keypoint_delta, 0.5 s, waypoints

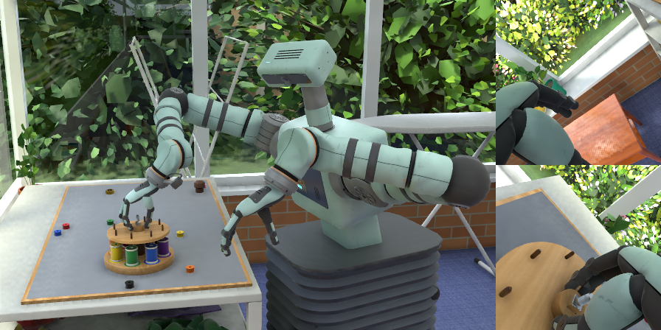R -276 526 1410, 0 100 0, -98 0 -18, 26, tips 13 19 104, 21 57 105, 5 58 106. L 6 422 1029, 0 100 0, 92 0 40, 81, tips 13 10 103, 18 -89 104, 3 -90 105. Base. Camera 634, 0 25 97, 100 0 0

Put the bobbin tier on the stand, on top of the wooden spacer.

R499484503516501502482500496t500492500i500509500m500509500 L500500500500500501500499501 B500500500
